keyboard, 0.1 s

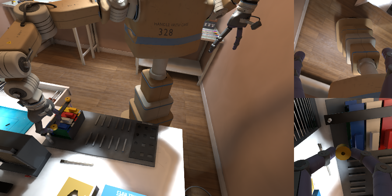R -342 542 306, 0 100 0, 31 0 95, 19, tips 0 -18 146, 0 18 146. L 381 251 588, 0 100 0, -93 0 -38, 126, tips 0 75 146, 0 -74 147. Base. Camera 689, 8 72 69, 99 -11 0

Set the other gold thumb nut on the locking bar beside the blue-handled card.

R> a7 s2 e11 x15
